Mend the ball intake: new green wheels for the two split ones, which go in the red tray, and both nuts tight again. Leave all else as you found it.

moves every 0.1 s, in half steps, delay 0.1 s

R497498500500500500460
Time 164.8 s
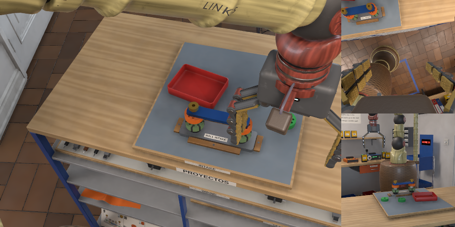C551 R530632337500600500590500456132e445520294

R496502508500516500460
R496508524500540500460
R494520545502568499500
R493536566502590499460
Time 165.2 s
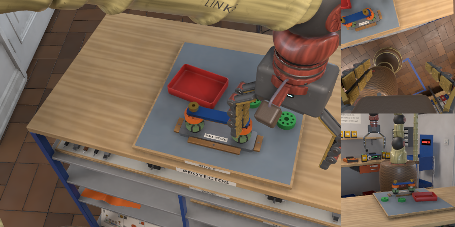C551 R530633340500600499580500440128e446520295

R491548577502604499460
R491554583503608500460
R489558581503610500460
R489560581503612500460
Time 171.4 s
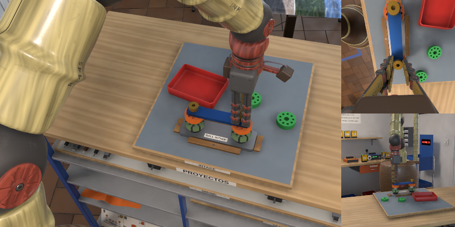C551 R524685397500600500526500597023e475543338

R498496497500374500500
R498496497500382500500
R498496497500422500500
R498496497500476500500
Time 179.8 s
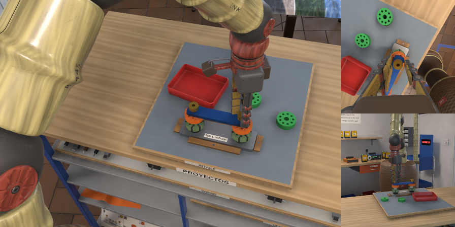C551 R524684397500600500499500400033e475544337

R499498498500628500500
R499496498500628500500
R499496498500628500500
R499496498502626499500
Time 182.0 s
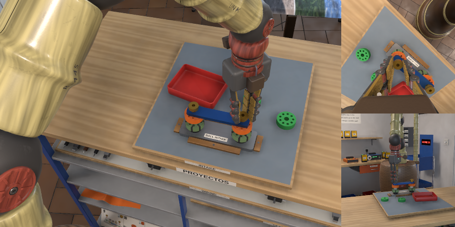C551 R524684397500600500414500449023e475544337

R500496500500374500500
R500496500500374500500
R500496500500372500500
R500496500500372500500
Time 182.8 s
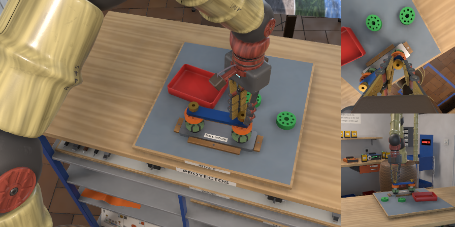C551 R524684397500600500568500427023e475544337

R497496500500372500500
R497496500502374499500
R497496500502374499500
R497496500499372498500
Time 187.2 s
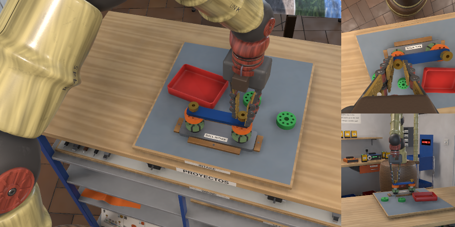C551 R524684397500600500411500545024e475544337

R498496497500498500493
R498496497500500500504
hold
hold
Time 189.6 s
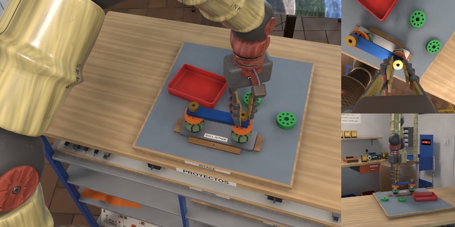C551 R524684397500600500595500530023e475543337

R497496500500372500500
R497496500500374500500
R497496500502374499500
R497496500502372499510
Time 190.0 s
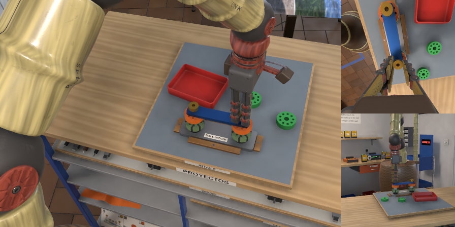C551 R524684397500600500537500593023e475543337

R497496500500372500500
R496496498500380500500
R498496497502422499500
R498496497502476499500
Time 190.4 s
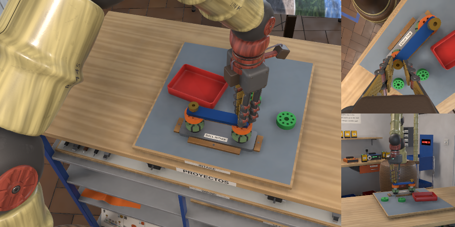C551 R524684397500600500452500587029e475543337

R499496498500544500500
R499498498500596500500
R499498498500622500500
R499498498500626500500
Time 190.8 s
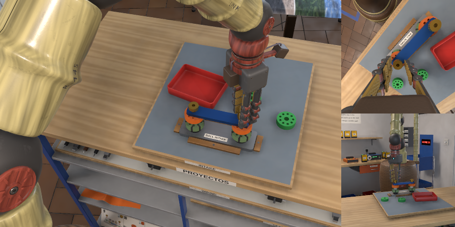C551 R524683397500600500468500595034e475543337

R499496498500626500500
R500496497500626500500
R500496497502626499500
R499496498502626499500
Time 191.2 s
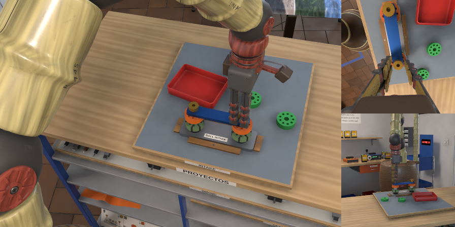C551 R524683397500600500554500584034e475543337

R499498498501626502500
R499498498501624502500
R499498498500624500500
R499496498500626500500
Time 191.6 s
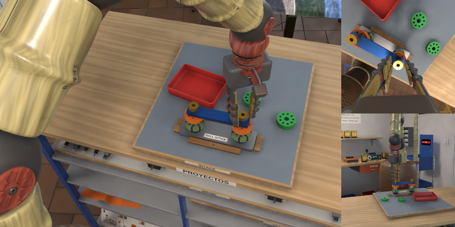C551 R524684397500600500599500512034e475544337

R499496498500626500500
R499496498501626502500
R498498497501626502500
R500496497500626500485
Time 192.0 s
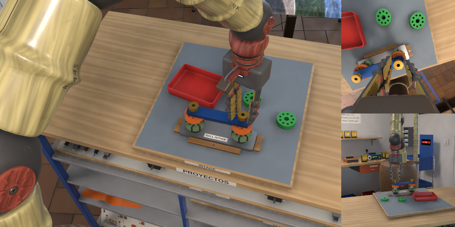C551 R524683397500600500572500431034e475544337

R499496498500626500500
R499496498500618500500
R498498497500576500500
R499498498502530499500
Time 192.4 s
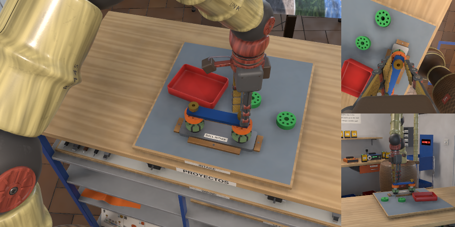C551 R524683397500600500494500400033e475544337

R499496498502506499500
Re511498514
hold
R500496500500498500493
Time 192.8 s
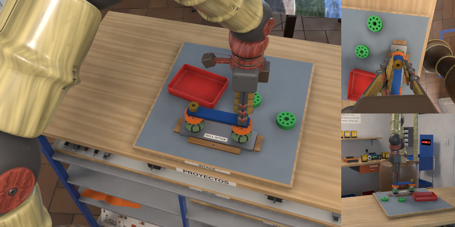C551 R524684397500600500480500402024e475543337

R499496498500500500504
R499496498500500500500
hold
R499496498500492500500
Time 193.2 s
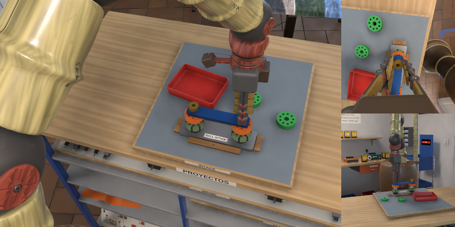C551 R524684397500600500480500402024e475543337

R499496498500450500500
R497496500500404500500
R497496500500380500500
R497496500500376500500
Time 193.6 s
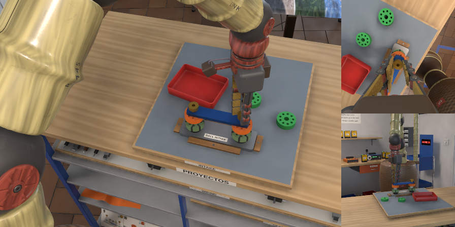C551 R524684397500600500523500403023e475543337

R497496500500374500500
R497496500500374500500
R497496500499374498500
R497496500499374498500
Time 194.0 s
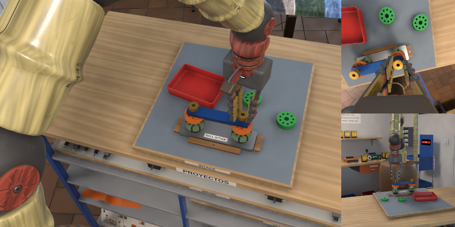C551 R524683397500600500590500456023e475543337

R497496500500374500500
R497496500500374500500
R497496500500374500500
R497496500502374499500
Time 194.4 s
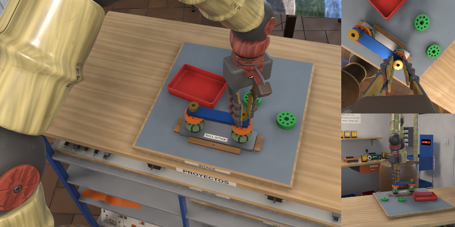C551 R524683397500600500591500542023e475543337

R497496500502374499500
R497496500500374500500
R499496498499374498500
R499496498500374500500
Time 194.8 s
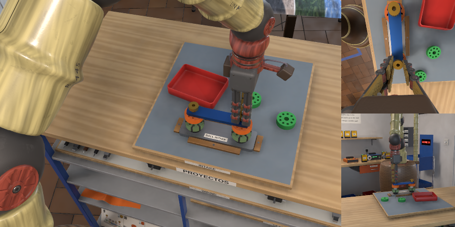C551 R524683397500600500525500597023e475543337

R499496498502374499500
R499496498500382500500
R498492497500424500500
R499488498500468500500
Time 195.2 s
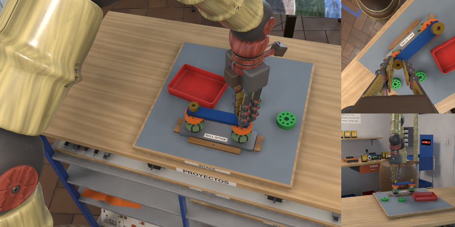C551 R524683397500600500445500583023e475543337

hold
Re505496509
R499496498
hold
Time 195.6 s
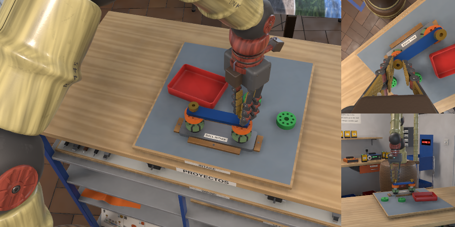C551 R524682397500600500440500580023e475542337

R498496497
R498486497
R499476496500508500500
R509474485500546500500
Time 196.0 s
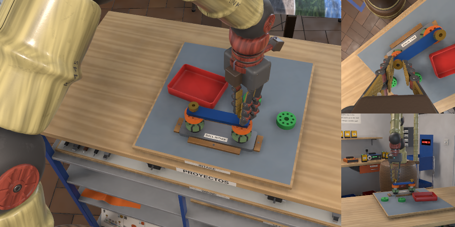C551 R524681397500600500440500580023e474542337

R518482468500586500500
R529500450500608500500
R536520439500614500500
R536542439500614500500
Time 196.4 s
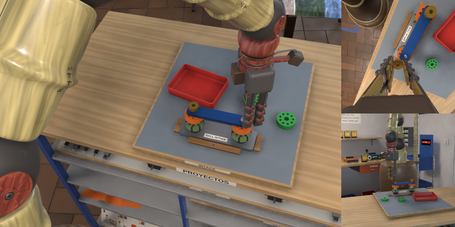C551 R528679390500600500495500600023e475540333

R533558447500614500500
R522570460500614500500
R515572473499614498500
R506566485499614498500
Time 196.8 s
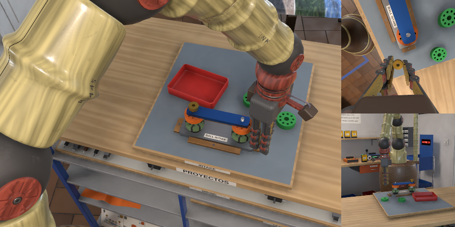C551 R535692381499600500569500572023e482545332

R501556492499606498500
R499544496502570499500
R499534498502528499517
R497520500
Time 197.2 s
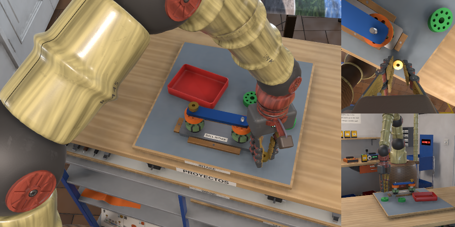C551 R536704379500600500598500520023e488551336

R497506500500500500500
hold
R499496498
hold
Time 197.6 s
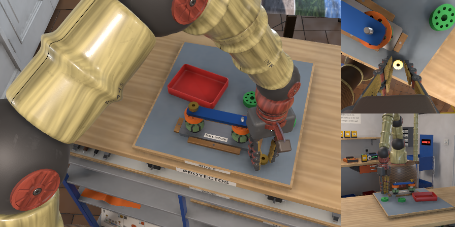C551 R536706379500600500598500520034e489553337

hold
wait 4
R496496501
hold
R496496498
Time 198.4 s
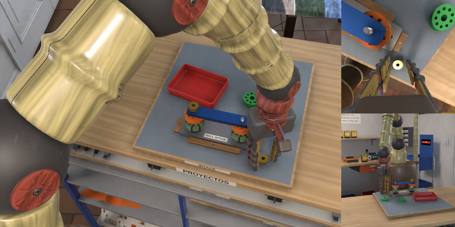C551 R536706379500600500598500520041e489553337

hold
hold
R499474498
R497448500500508500500
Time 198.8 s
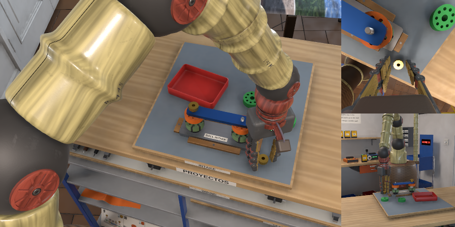C551 R536706379500600500598500520041e489553337

R497424502502550499500
R490416503500596500500
R483410508500622500500
R475410517500626500500
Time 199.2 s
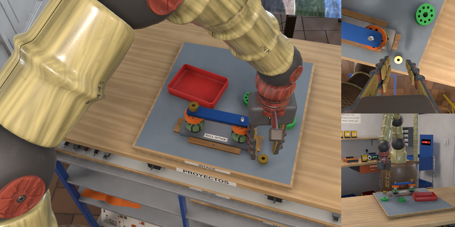C551 R535693380500600500599500487041e483546332

R466418524501624502500
R455428530500622503500
R447440533500620503500
R441448538501618502500
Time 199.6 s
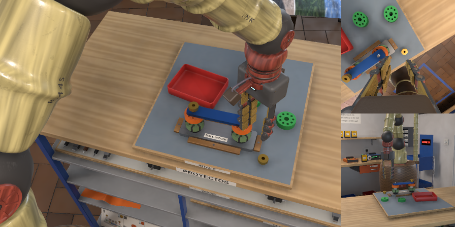C551 R529677384501600500554500416041e474538328

R436464542501616502500
R436472544501612502500
R433486544501610502500
R433494544501610502500
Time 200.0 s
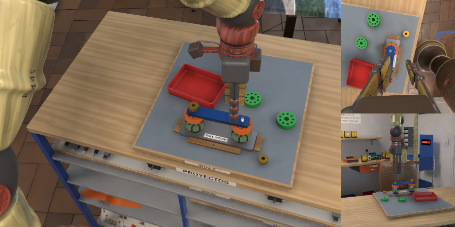C551 R516669392501600500476500403040e466534328

R433504544501612502500
R435512543501614502500
R436522542501616502500
R448534535501618502500
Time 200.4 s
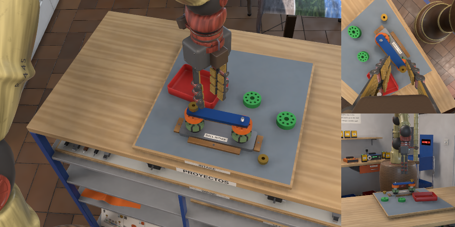C551 R503670402501600499414500449040e461535332

R463542524503616500500
R480546510503582500500
R491540502503538500500
R500532497
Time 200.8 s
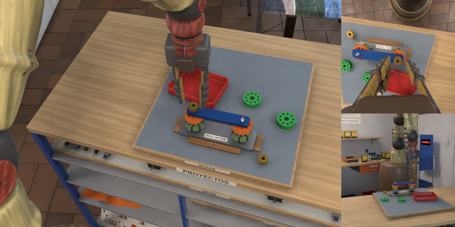C551 R494679407501600499402501520041e460538338

R502522496501500502474
R500512497
R502504499
hold
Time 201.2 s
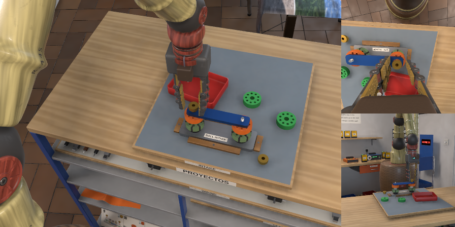C551 R494684407500600500403500524041e461541341

hold
hold
hold
hold
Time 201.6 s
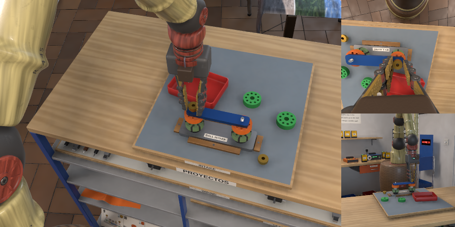C551 R495685407500600500403500524024e461541341

hold
R496496498500450500500
R498496497500400500500
R498496497500374500500
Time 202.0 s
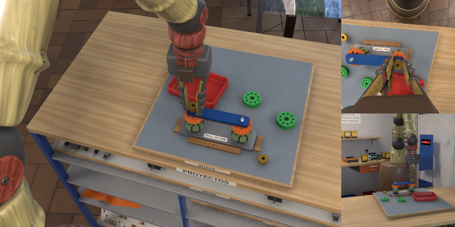C551 R495685407500600500401500514023e461541341

R499496498500372500500
R499496498500372500500
R497496500500372500500
R497496500500372500500
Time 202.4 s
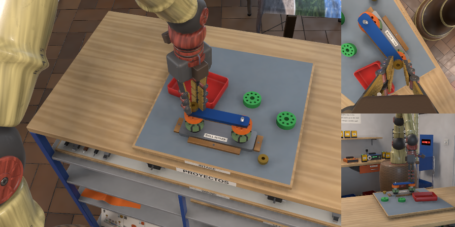C551 R495685407500600500427500432023e461541341

R497496500500370500500
R497496500500370500500
R497496500500372500500
R497496500500372500500
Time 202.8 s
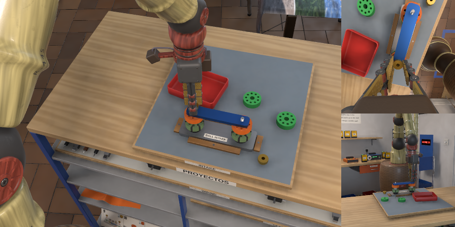C551 R495685407500600500508500400023e461541341

R497496500500372500500
R497496500500370500500
R496496501500370500500
R496496501500372500500
